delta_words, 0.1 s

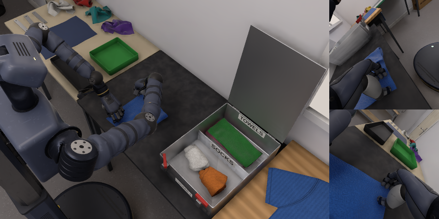R -136 1243 1050, 0 100 0, -65 0 76, 30, tips 15 24 124, 21 69 126, 4 69 126, -13 70 122, -27 72 109. L -277 1243 910, 0 100 0, -68 0 73, 30, tips 15 -25 125, 21 -69 126, 4 -70 126, -12 -70 122, -28 -72 109. Base. Camera 2062, -1 79 61, 100 1 0

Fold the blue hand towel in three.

R left 1 down 4 tipaway 0 open 1t500500500m500500500r500500500l500500500 L left 1 down 5 tipaway 0 open 1t500500500i500500500m500500500r500500500l500500500 B500500500
